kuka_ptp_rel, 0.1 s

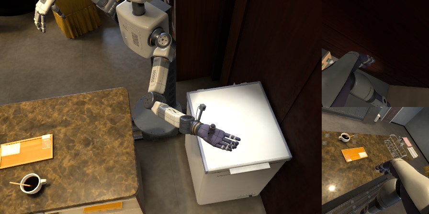R joints 150 10 -103 53 -66 97 -139, 518 -57 1447, 0 0 -100, 100 0 0, 96, tips 15 -12 123, 21 106 124, 4 106 125, -13 107 122, -28 104 102. L joints 63 26 58 75 67 12 39, 381 844 1317, 16 49 86, 32 -85 42, 96, tips 15 12 123, 21 -106 124, 4 -106 125, -13 -107 122, -28 -104 102. Torso joints 833. Base. Camera 904 1062 2352, -36 -40 -84, -69 72 -5

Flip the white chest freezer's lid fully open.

L: PTP_REL {A1 0.60, A2 -0.37, A3 0.65, A4 0.32, A5 0.21, A6 -0.89, A7 -0.92}
